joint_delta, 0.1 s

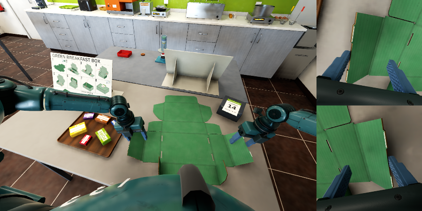R joints 72 53 -96 85 92 -64 21, 478 -284 69, -2 20 -98, 15 -97 -20, 72. L joints 78 51 -108 108 78 -56 68, 403 181 67, 2 -21 -98, 15 -97 21, 72. Torso joints 491. Base. Head 12 45. Camera 108 17 602, 69 15 -71, 21 -98 0

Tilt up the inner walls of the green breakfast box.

R515496498517536502508498 L512487506507519519509498 B500500500 E499499
